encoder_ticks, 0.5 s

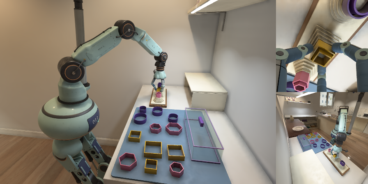R joints -42 49 76 -5 51 44, 442 408 79, -1 0 -100, 100 1 -1, 42, tips 0 -27 146, 25 15 146, -26 14 146. Torso joints 300. Base. Camera 476 -740 525, -16 91 -38, 99 17 -2
1574,2606,2908,1993,2633,2546,42,0,-27,146,25,15,146,-26,14,146,300,0,0,2048

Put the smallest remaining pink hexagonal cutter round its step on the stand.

1573,2601,2908,1994,2638,2546,53,0,-35,147,31,18,146,-30,17,146,300,0,0,2048
